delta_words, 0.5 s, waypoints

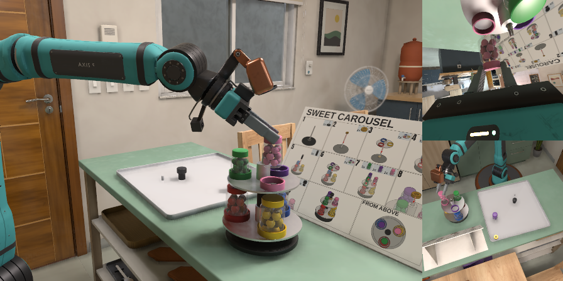R 121 146 669, 80 59 -11, 14 -1 99, 34. Camera 400, 0 23 97, 100 0 0

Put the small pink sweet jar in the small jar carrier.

R right 2 down 14 near 2 cw 1 close 34
